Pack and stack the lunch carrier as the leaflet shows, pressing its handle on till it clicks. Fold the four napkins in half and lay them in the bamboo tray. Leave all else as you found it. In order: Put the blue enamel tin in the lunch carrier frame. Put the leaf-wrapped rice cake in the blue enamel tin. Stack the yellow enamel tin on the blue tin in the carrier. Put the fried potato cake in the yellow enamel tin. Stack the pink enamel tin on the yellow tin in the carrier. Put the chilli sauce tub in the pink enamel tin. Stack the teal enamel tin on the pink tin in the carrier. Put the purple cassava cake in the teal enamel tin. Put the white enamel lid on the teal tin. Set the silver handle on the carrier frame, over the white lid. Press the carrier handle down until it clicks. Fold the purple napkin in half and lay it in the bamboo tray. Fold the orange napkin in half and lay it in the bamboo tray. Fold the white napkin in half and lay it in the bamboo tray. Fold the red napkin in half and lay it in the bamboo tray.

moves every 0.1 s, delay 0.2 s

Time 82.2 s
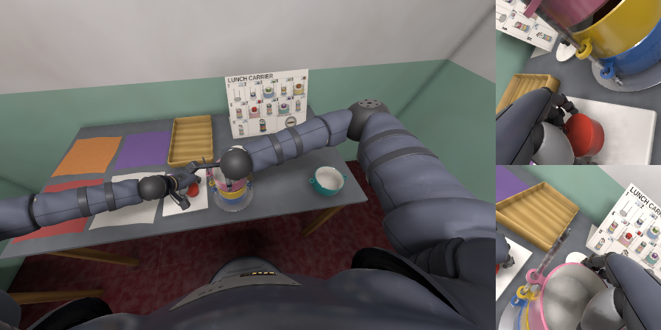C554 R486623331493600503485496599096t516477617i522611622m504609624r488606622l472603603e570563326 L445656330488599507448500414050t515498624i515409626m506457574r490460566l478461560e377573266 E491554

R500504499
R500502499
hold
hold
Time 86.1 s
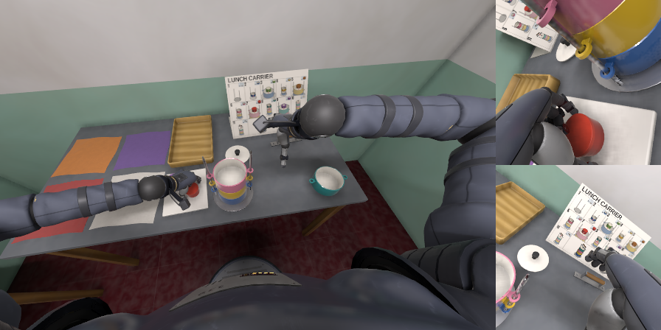C554 R527595336494600503485496599096t515470613i521623612m504624614r487624611l471619591e615550305 L445656330488599507448500414050t515498624i515409626m506457574r490460566l478461560e377573266 E491554

R542524503500501498500e527506460
R542524503e523504460
R542525503499501499500
R542524503499501499500
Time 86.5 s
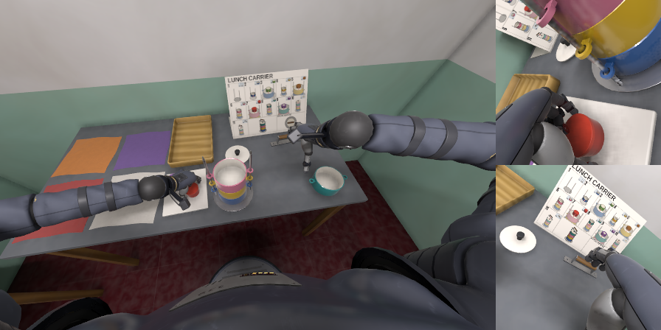C554 R546605338495600503486497599096t515470613i521623612m504624614r487624611l471619591e629553288 L445656330488599507448500414050t515498624i515409626m506457574r490460566l478461560e377573266 E491554

R542524503499501498500
R542525503
R542524503500501499500
R541524503500501499500
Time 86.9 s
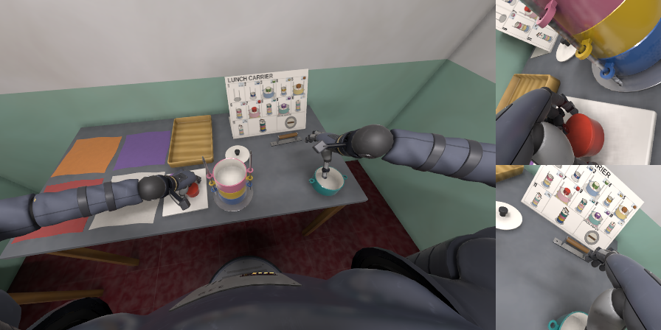C554 R564616339498600501487499599096t515470613i521623612m504624614r487624611l471619591e636553272 L445656330488599507448500414050t515498624i515409626m506457574r490460566l478461560e377573266 E491554

R536525502
R529525502500500499500
R520525501
R512525501500501499500
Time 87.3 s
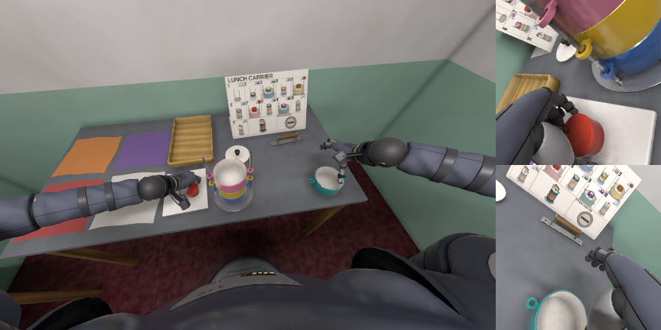C554 R582627341499600501488499599096t515470613i521623612m504624614r487624611l471619591e639552262 L445656330488599508448500414050t515498624i515409626m506457574r490460566l478461560e377573266 E491554

R506526500
R502526500
R500526500500500500500
R500527500
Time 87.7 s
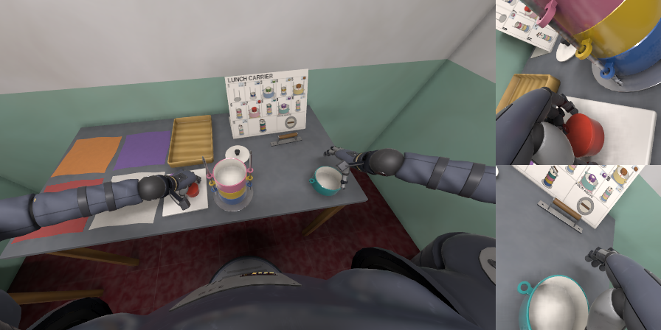C554 R588638341500600500488500599096t515470613i521623612m504624614r487624611l471619591e639553262 L445656330488599507448500414050t515498624i515409626m506457574r490460566l478461560e377573266 E491554

R500525500
R500523500
R500517500
R500510500
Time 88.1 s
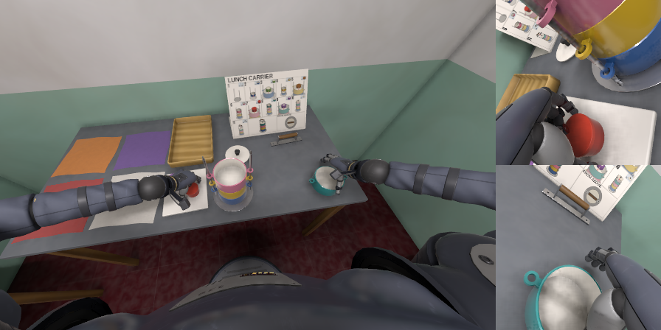C554 R588649341500600500488500599096t515470613i521623612m504624614r487624611l471619591e638557268 L445656330488599507448500414050t515498624i515409626m506457574r490460566l478461560e377573266 E491554

R500504500
hold
hold
hold
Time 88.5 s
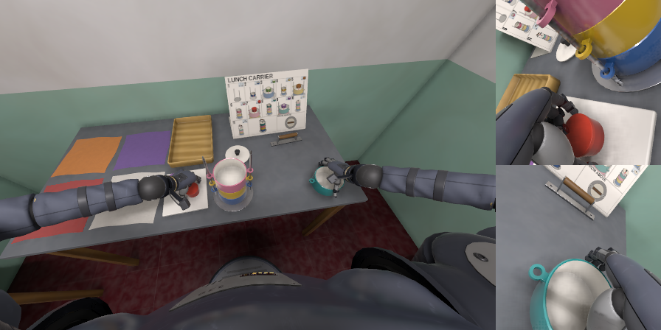C554 R588654341500600500488500599096t515470613i521623612m504624614r487624611l471619591e637558270 L445656330488599508448500414050t515498624i515409626m506457574r490460566l478461560e377573266 E491554

Rt501501500 Lt500492500i500506500
Lt500489500i500510500
Lt500489500i500510500
Lt500490500i500510500
Rt500503501 Lt500499500i500502500
